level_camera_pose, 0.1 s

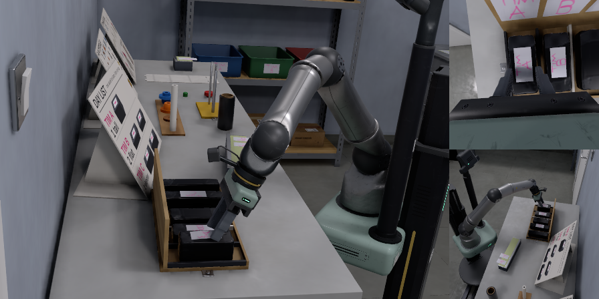R 25 594 1044, -43 90 -7, -16 0 99, 40. Base. Camera 1472, 3 37 93, 100 -8 0
R506649511457590493484500599040 B500500500

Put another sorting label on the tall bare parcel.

R506648511457590493484500599047
